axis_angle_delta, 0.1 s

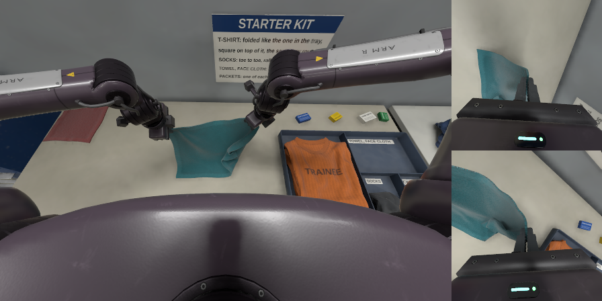R 486 -117 236, 35 1 -94, 59 -78 21, 3. L 452 216 236, 35 2 -94, 93 7 35, 3. Base. Head 0 63. Camera 119 1 716, 45 0 -89, 0 -100 0

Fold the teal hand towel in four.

right position: -0.1 -0.6 1.4; rotation: -0.40 -0.16 0.90 8.9; gripper: 0.0
left position: 0.4 0.4 1.4; rotation: 0.28 -0.79 -0.55 1.9; gripper: 0.0
base: 0.0 0.0 0.0
head: 0.1 0.0
